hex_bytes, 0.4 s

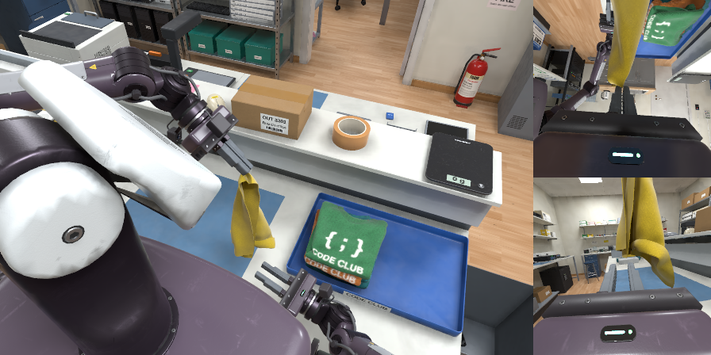R -16 805 462, -83 -23 51, 52 0 85, 20. L -49 514 530, 68 64 -37, 47 0 88, 2. Base. Camera 975, -1 72 70, 100 1 0

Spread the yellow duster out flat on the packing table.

7B67F78A0806865804CA6800800800800800800F57800800800
